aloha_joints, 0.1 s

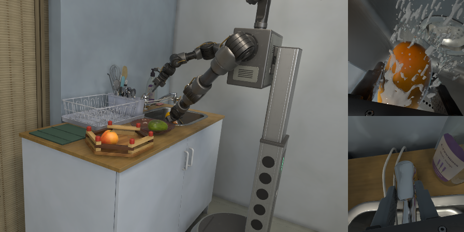R joints 88 12 -121 49 -35 -4 -51, 804 -199 995, 58 7 -81, 11 -99 0, 28. L joints 43 -16 -82 25 -2 3 74, 610 -193 807, 52 -69 -50, 58 72 -38, 65. Torso joints 861. Base. Camera -288 1507 1311, 45 -86 -24, -87 -48 9
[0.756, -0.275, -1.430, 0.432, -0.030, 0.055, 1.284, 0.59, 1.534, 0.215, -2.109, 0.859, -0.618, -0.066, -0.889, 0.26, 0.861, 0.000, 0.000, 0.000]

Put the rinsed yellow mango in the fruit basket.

[0.739, -0.275, -1.362, 0.441, -0.044, 0.049, 1.347, 0.57, 1.538, 0.220, -2.108, 0.873, -0.616, -0.078, -0.886, 0.00, 0.861, 0.000, 0.000, 0.000]
